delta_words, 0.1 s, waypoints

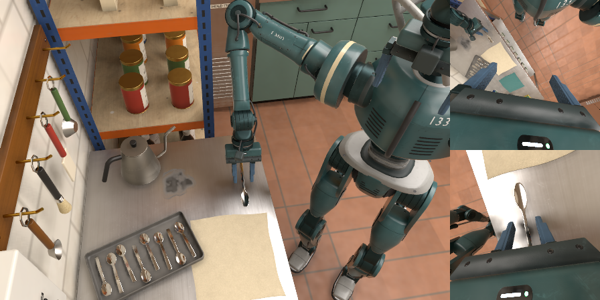R 61 1026 683, 4 92 -38, -100 1 -8, 43. L 334 468 497, 0 100 0, 81 0 -59, 110. Camera 1058, 0 79 62, 100 0 0

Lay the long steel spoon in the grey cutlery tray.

R down 6 L right 0
